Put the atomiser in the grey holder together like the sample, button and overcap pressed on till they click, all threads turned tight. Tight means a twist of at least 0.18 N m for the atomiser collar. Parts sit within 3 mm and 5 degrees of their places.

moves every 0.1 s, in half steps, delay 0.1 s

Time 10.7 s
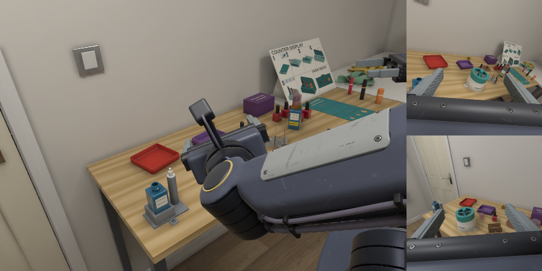C528 R615560454403507523524502597110e662512375 L504559366496516599595470509110e555503268

hold
B502495505
B506483517
B513468533
B518456544
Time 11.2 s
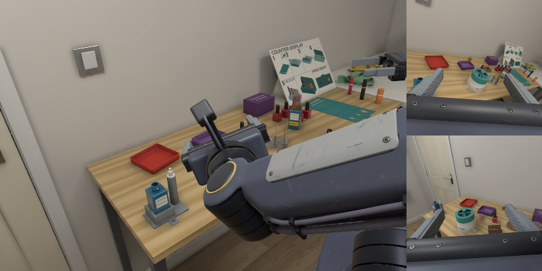C528 R612559457402507521521502598110e662512379 L504559367493516599595470512110e557503270

B519453547
R498500502 B517457543
B512469532
B506486514
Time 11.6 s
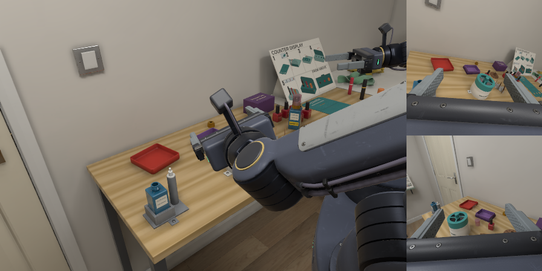C528 R601560479401507508508502600110e661512406 L506559376481516597593470524110e570503285

hold
hold
hold
hold
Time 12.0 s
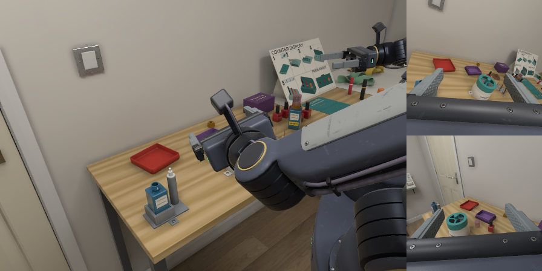C528 R599559480400507507507502600110e660512411 L505559375479516597592470525110e572503288

hold
hold
hold
R481500491496498496500
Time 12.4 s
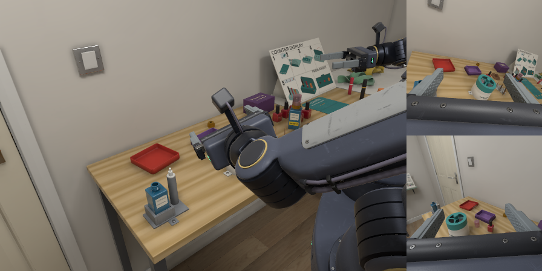C528 R600560480400507507507502600110e660512411 L505559376479516597592470525110e572503288

R455502481493494490500
R422514469489492483500
R396528458485490479500
R383538451485490475500
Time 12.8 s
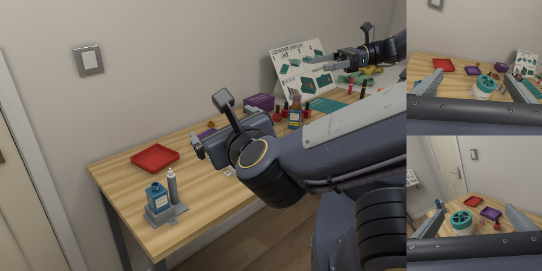C528 R588562476401515502503507600110e655509411 L505559376479516596592470525110e572503288

R381540449487492475460
R383540449491494475460
R381540447491496475460
R383540447493496478500
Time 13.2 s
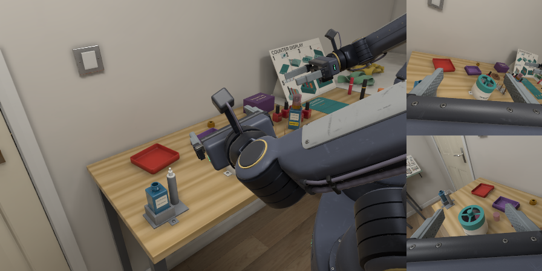C528 R564570466406532495500516599110e650506412 L505559376479516596592470525110e572503288

R383540445495498480500
R383538445499500480500
R387536445501502480500
R385536441501502480460
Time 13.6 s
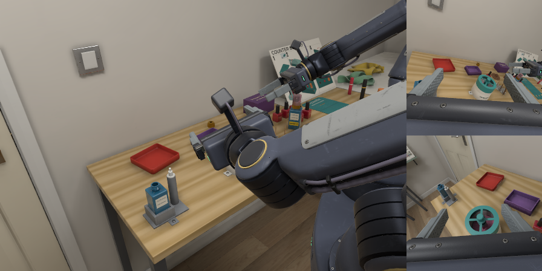C528 R540578455412546493501518598089e644504421 L505559376479516596592470525110e572503288

R385536439503502480460
R387534439503502482466
R388532437505504484500
R388530435507504484500
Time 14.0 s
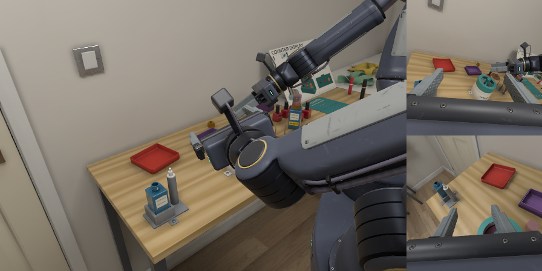C528 R517586443419558494505516599053e627502433 L505559376479516596592470525110e572503288

R394528435507504484500
R394526434507504484500
R396524434507504484500
R396522432509504485500
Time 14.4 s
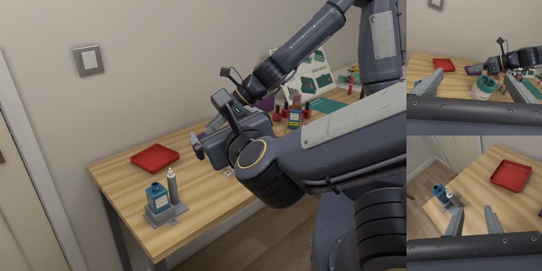C528 R495593430426568500509511599036e602503439 L505559376479516596592470525110e572503288

R398520428509506485500
R406516430509506487500
R416510435509504489500
R439504454507502490500
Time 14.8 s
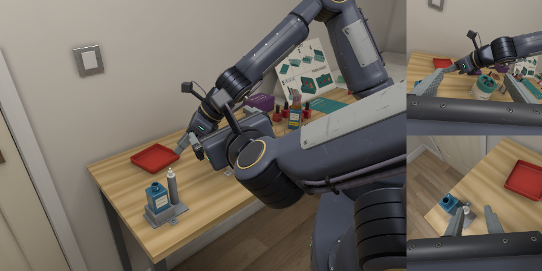C528 R475597416435575507514503599036e577509436 L505559376479516596592470525110e572503288

R464500472504502494500
R485498489
hold
hold
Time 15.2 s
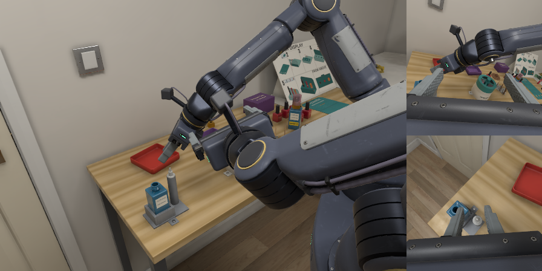C528 R468598411438578510515500599036e567514432 L505559376479516597592470525110e572503288

R502498500
hold
hold
R504496500
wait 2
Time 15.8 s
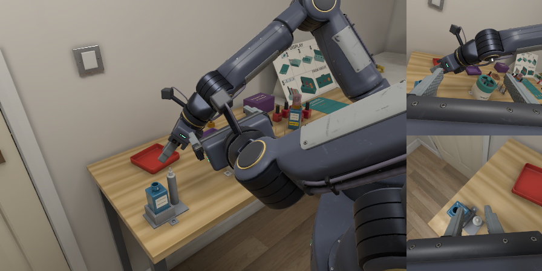C528 R468597410437577509515500599036e567513432 L505559376479516597592470525110e572503288

hold
R506524502
R508548504
R508562502
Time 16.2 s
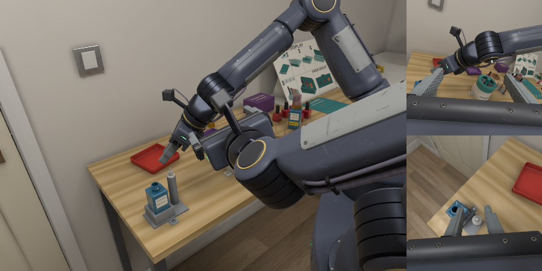C528 R468600411438578509515500599036e567514432 L505559376479516597592470525110e572503288

R506556502
R504540500
R504524500
R504510500
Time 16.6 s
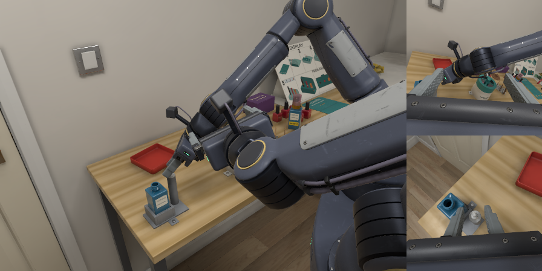C528 R469611411437577509515500599036e562516429 L505559376479516597592470525110e572503288

hold
hold
R502498500500500500464
hold
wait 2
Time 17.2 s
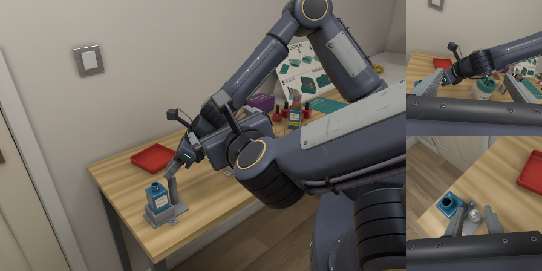C528 R469612411437577509515500599036e562516429 L505559376479516597592470525110e572503288

hold
hold
hold
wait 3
R502476500
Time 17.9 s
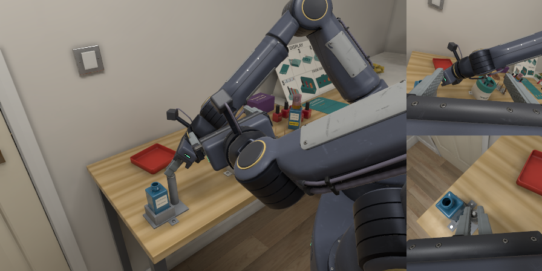C528 R469612411438578509515500599011e562516429 L505559376479516597592470525110e572503288

R502452500
R502424500
R502412500
R502406500
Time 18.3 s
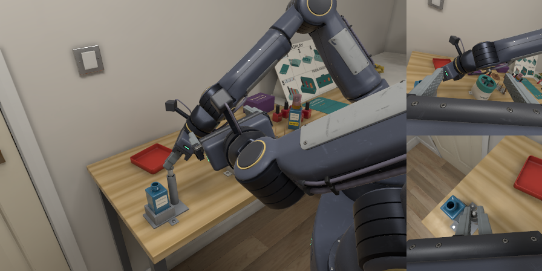C528 R469601411437577509515500599011e568513432 L505559376479516597592470525110e572503288

R502412500
R498428496
R493442490500496500500
R483458475500490500500
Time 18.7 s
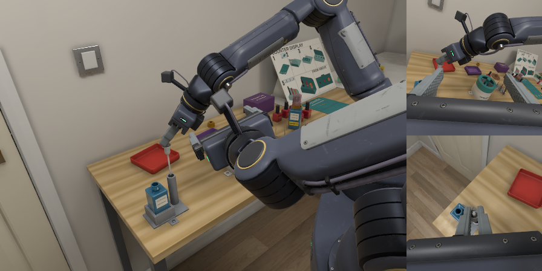C528 R469586411437577509515500599011e572511435 L505559376479516597592470525110e572503288

R474472464500486500500
R469490456500484500500
R467502456500484502500
R476516466500488502500
